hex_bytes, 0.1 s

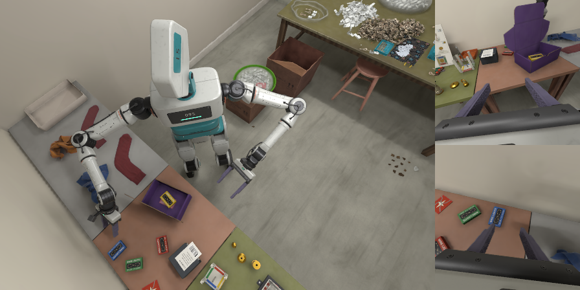R -642 1159 83, -27 83 -48, -82 6 56, 70. L -37 1152 286, -67 47 -57, -64 0 77, 99. Base. Camera 1280, -6 90 43, 100 7 0

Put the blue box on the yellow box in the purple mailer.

87F7418CC7AA85083C73980080080080080080039F800800800
